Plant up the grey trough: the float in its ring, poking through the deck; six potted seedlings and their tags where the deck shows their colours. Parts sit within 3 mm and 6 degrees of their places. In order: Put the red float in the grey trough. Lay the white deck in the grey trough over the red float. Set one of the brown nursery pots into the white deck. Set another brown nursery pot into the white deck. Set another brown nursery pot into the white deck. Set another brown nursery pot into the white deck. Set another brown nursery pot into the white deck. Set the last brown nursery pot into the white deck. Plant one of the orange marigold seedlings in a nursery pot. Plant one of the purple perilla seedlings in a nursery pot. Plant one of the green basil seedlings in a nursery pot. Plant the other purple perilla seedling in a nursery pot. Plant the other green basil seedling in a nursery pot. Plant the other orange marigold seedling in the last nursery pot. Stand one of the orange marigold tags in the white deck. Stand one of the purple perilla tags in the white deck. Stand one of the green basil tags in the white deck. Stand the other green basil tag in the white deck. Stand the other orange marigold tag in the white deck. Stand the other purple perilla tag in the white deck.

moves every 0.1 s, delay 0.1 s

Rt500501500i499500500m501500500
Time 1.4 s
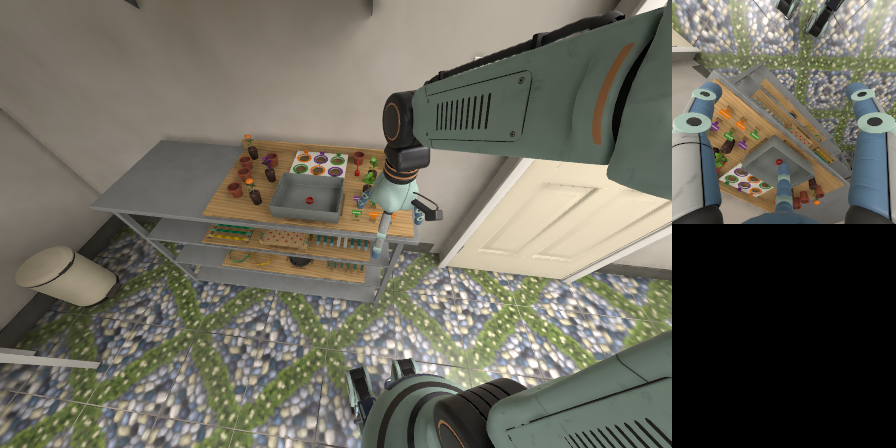C553 R529605329501600500401501483142t500418647i571541647m429541647e550508252

R500499500500502500500t500512500i490494500m510494500
R500498500500505500500
R500498500500509500500t500511499i491495499m509495499
R500497500500511500500t500507499i491495499m509495499
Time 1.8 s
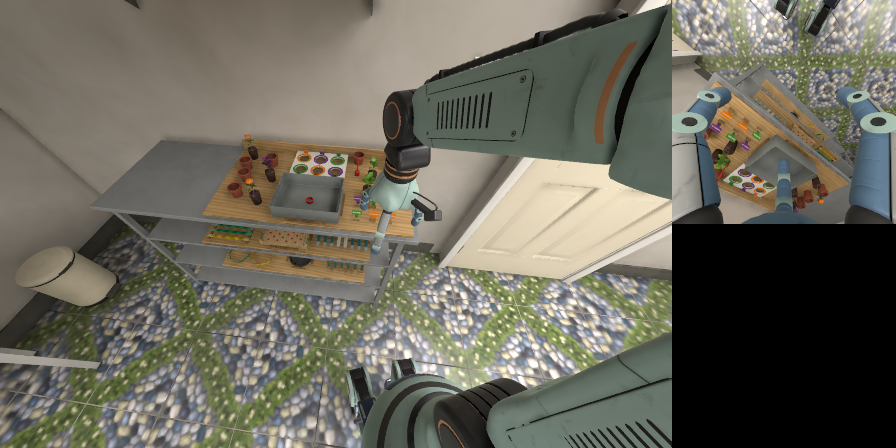C553 R529604329501600500400501491124t500430647i560535647m440535647e550508252

R500496500500512501500t500506500i490495500m510495500
R500497500500512501500t500505500i490494500m510494500
R500498500500510500500t500505500i489494500m511494500
R500497500500508500500t500507500i490494500m510494500
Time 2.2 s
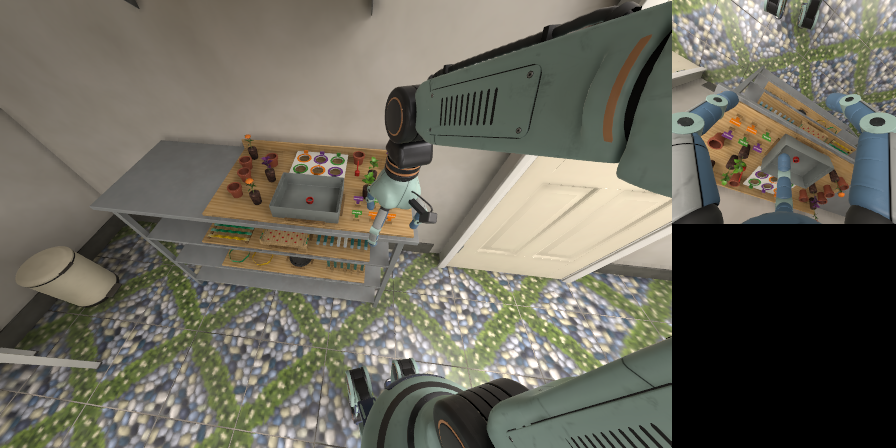C553 R529603329500600500400500508101t500438647i549528647m451528647e550508251

R500498500500505500500t500508500i490494500m510494500
Rt500509500i490494500m510494500
Rt500509500i490494500m510494500
Rt500509500i490494500m510494500
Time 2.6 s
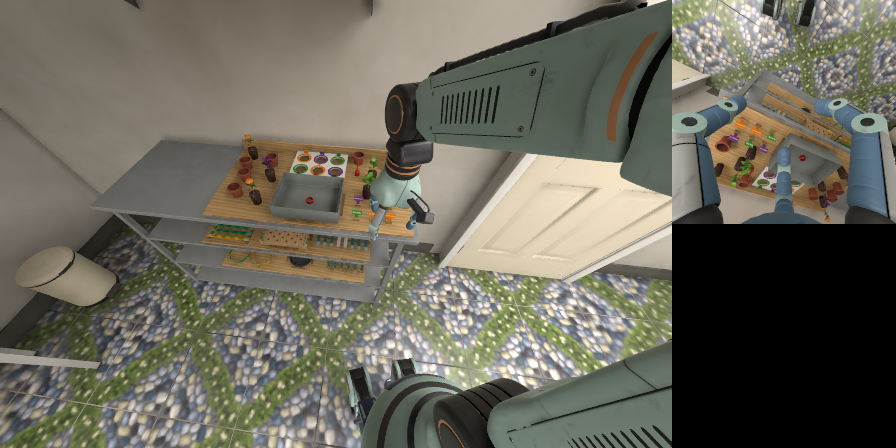C553 R529603329500600500401500513076t500448646i537522647m463522647e550508251

Rt500510500i490494500m510494500
Rt500512500i490494500m510494500
Rt500512500i489494500m511494500
Rt500512500i491495500m509495500 B501502499
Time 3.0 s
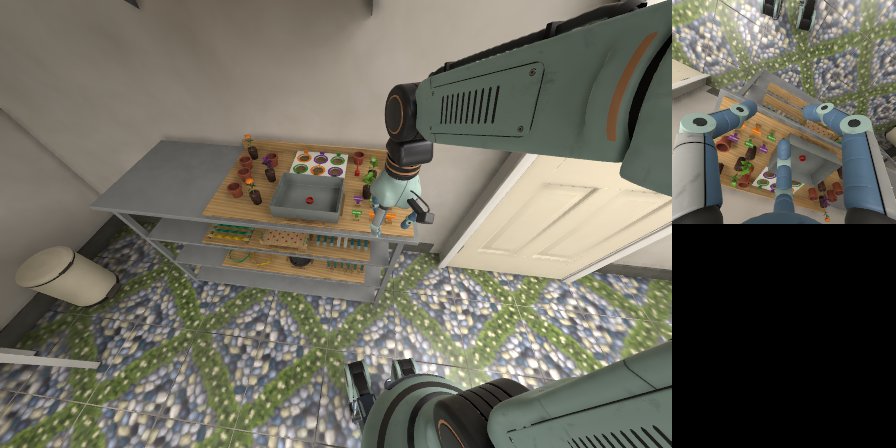C553 R529603329500600500401500512049t500461647i525515647m475515647e550508251

Rt500512500i495497500m505497500 B504506497
Rt500512500i497498500m503498500 B506510495
Rt500503499i494497498m506497498 B509513494
Rt500501500i499499500m501499500 B511517492
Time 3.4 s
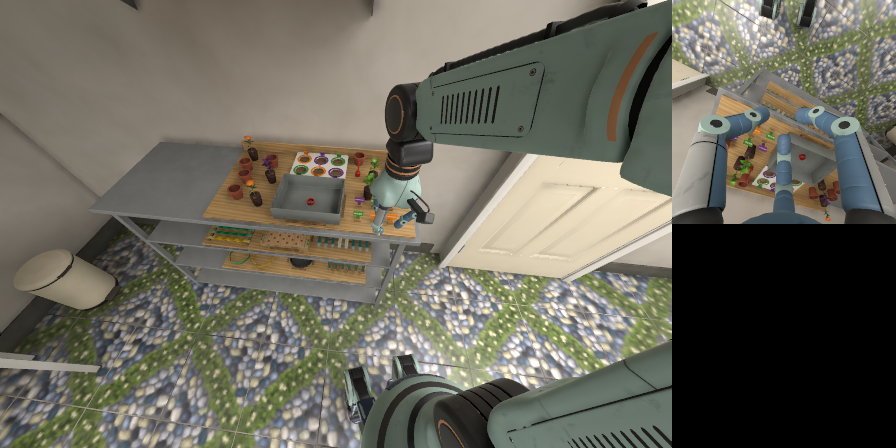C553 R529603329500600500401500512031t500475646i519511647m481511647e550508251

Rt500504499i495497498m505497498 B513520490
Rt500513496i487493494m513493494 B515523489
Rt500504501i501501501m499501501 B516526488
Rt500499501 B518528486
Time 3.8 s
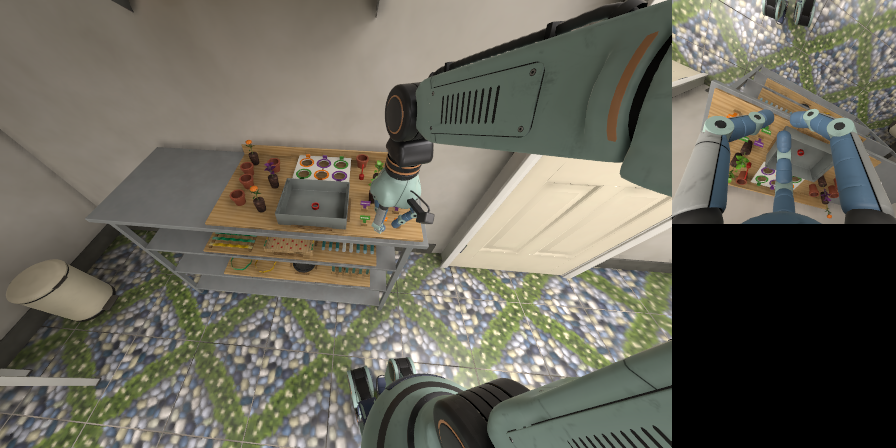C553 R529603329500600500401500512013t500482644i511507643m489507643e550508251

Rt500496502 B520531485
Ri504502501m496502501 B521532484
B523534483
B524536483
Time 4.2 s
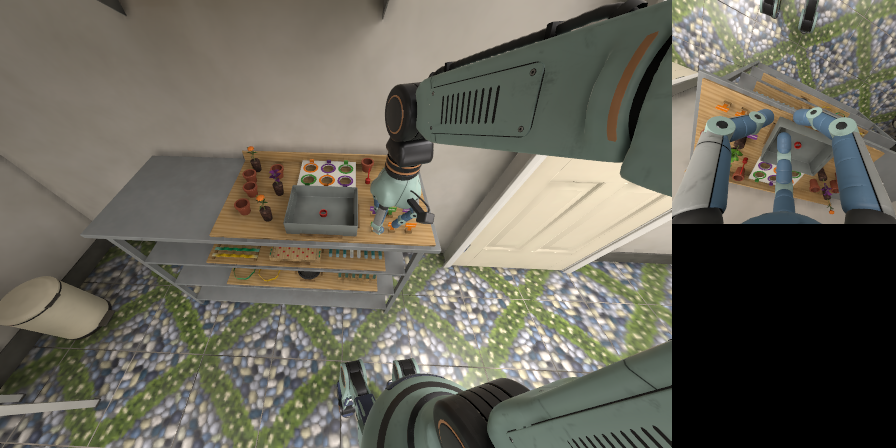C553 R529603329500600500401500512027t500478646i518511647m482511647e550508251

B524537482
B524537482
B525538481
B525538481
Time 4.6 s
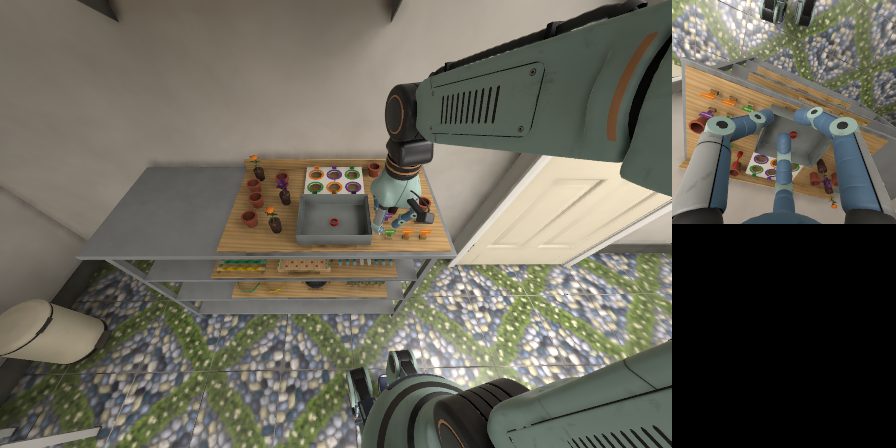C553 R529603329500600500401500512028t500478646i519511647m481511647e550508251

B525538482
B524537482
B524536482
B523535483
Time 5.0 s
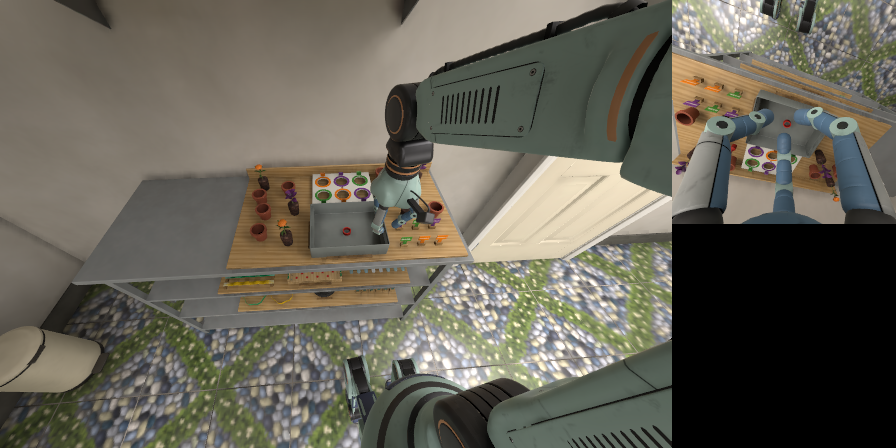C553 R529603329500600500401500512028t500478646i519511647m481511647e550508251

B522533484
B520531485
B519530485
B517527487
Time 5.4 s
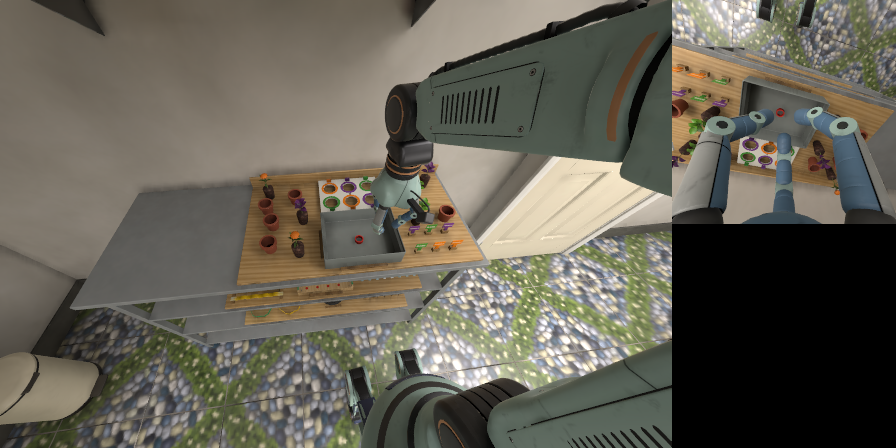C553 R529603329500600500401500512028t500478646i519511647m481511647e550508251

B515524488
B514521490
B512518491
B510515493
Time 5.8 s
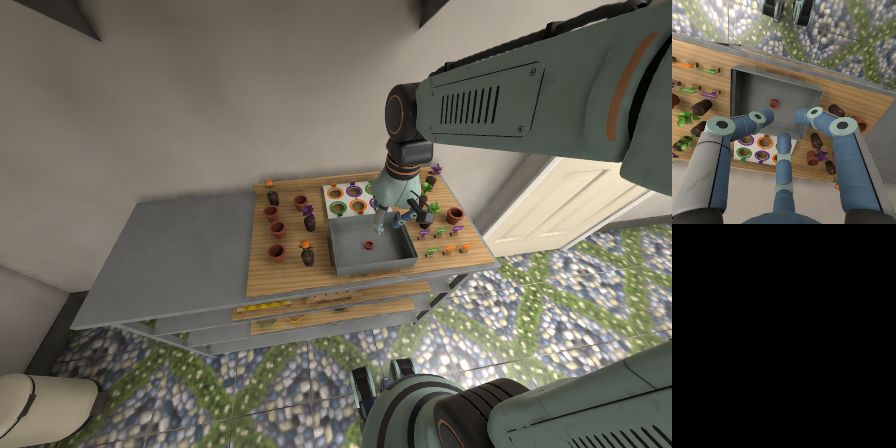C553 R529603329500600500401500512028t500478646i519511647m481511647e550508251

B507511495
B505508496
hold
hold
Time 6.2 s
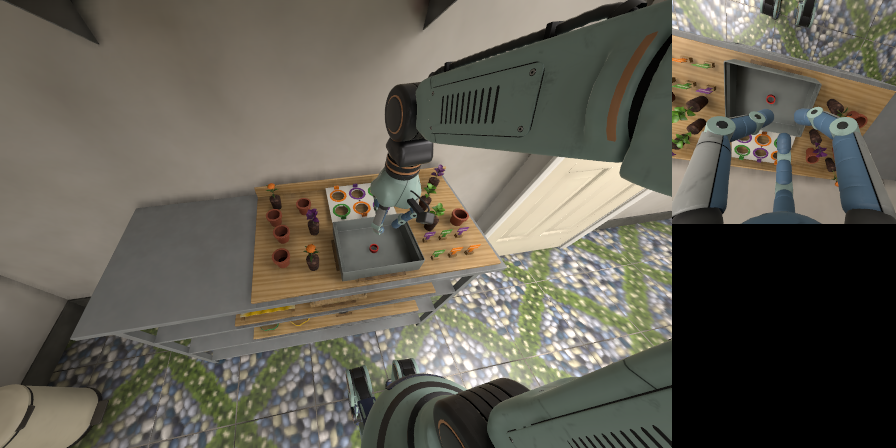C553 R529603329500600500401500512028t500478646i519511647m481511647e551508251

hold
R504498506500503500500
R507497514500506500500
R510502522500509500500
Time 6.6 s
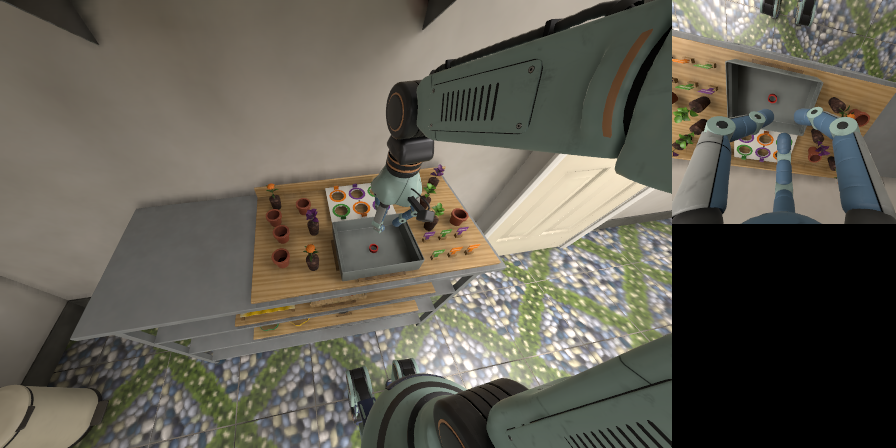C553 R531602332500600500401500517028t500478646i519511647m481511647e550509253

R514509526500511500500
R516514531500514500500
R517515535500516500500
R519516536500517500500
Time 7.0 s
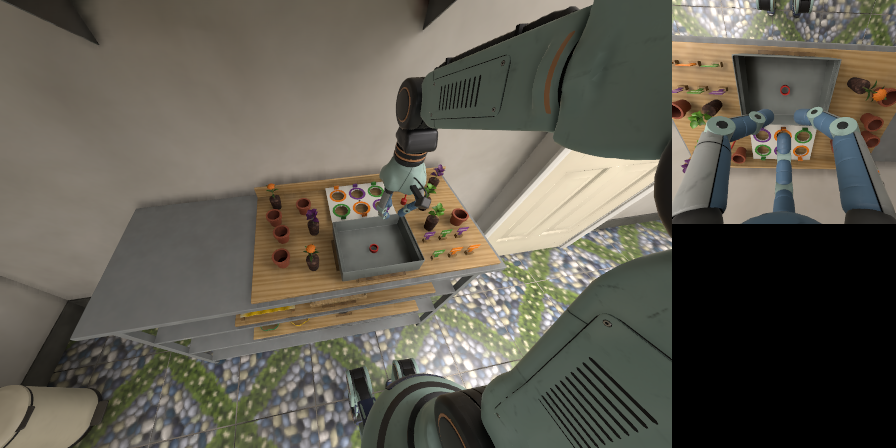C553 R537607345500600500407500536028t500478646i519511647m481511647e548512266

R519517536501518499500
R518516534501518499500
R518516534501518500500
R517516534501518500500
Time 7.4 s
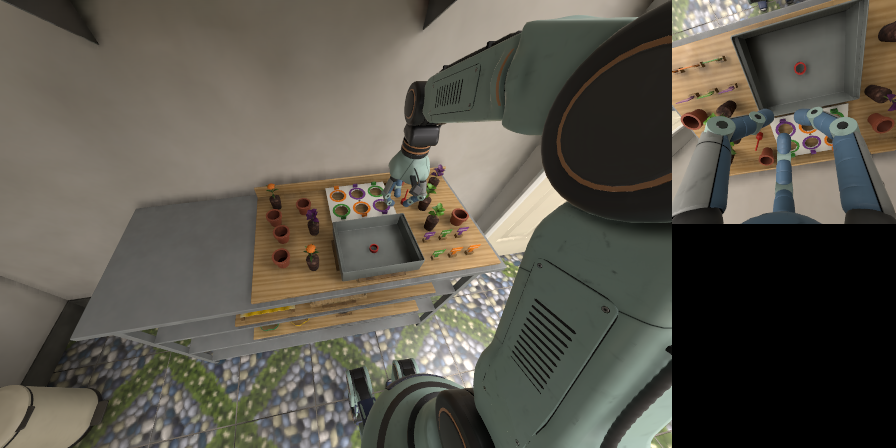C553 R545614360500600500420500560028t500478646i519511647m481511647e549518281

R517516533501518500500
R517515533500517500500
R518515533500517500500
R518516534501518499500
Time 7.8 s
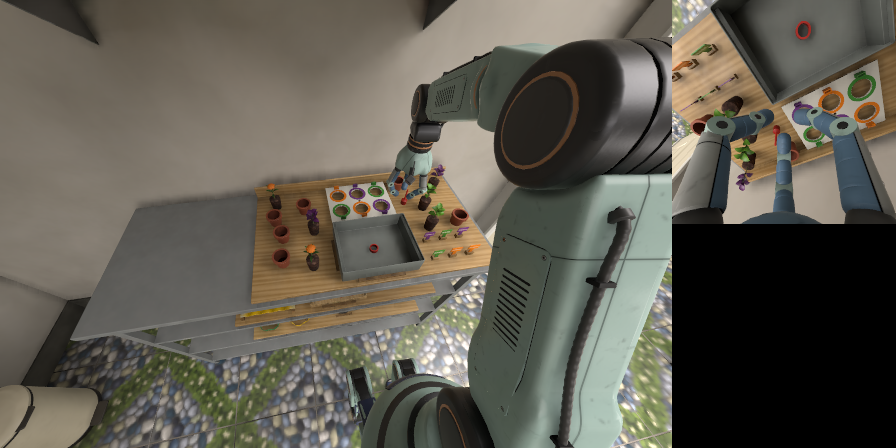C553 R553621375500600499439500580028t500478646i519511647m481511647e551527295

R517516533501518499500
R517516534501517500500
R518516535501517500500
R517517533501516500500
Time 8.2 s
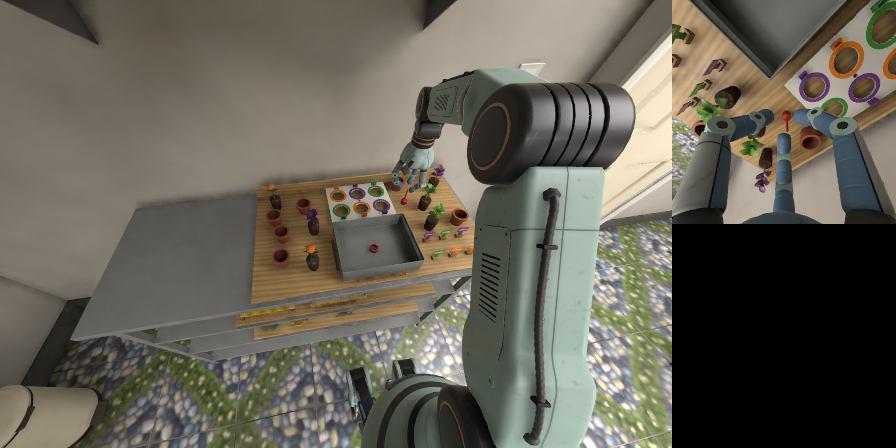C553 R561628390500600500463500593028t500478646i519511647m481511647e555539308

R515518530501514500500
R512520524501511500500
R509521517500508500500
R506520510501506500500
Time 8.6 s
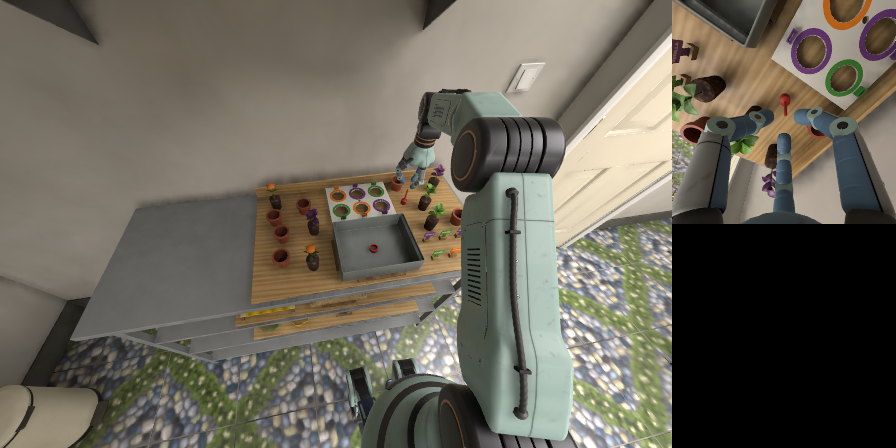C553 R566636401500600499480501598028t500478646i519511647m481511647e558553318

R503517505501504500500
R501509502
hold
hold
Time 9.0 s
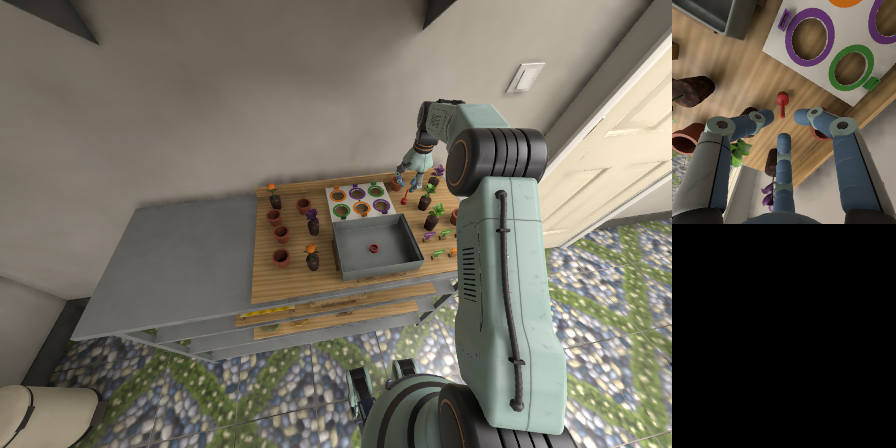C553 R567641403500600500484500599028t500478646i519511647m481511647e559555320

R500511500t500504500i496497500m504497500
R501522500500499499500
R501526500t500504500i496497500m504497500
R501525500t500504500i495498500m505498500
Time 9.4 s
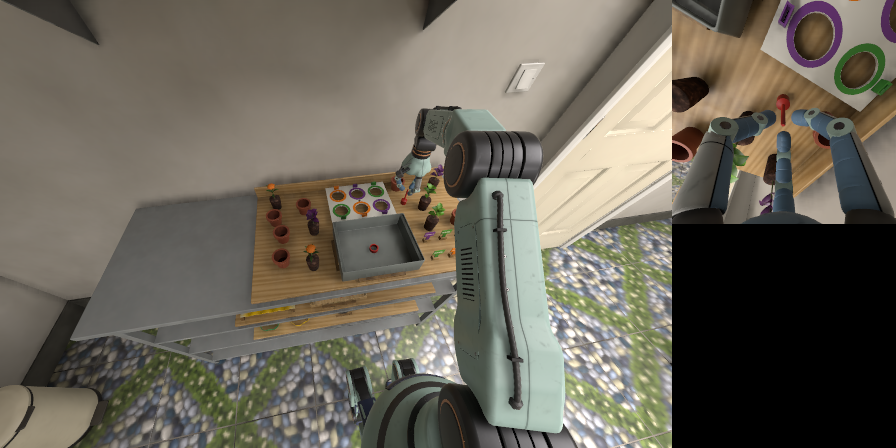C553 R567648403501600500483500598020t500482646i515508647m485508647e559558321

R500519500t500504500i495498500m505498500
R500511500t500504500i495498500m505498500
R500505500t500504500i495497500m505497500
Rt500504500i495497500m505497500
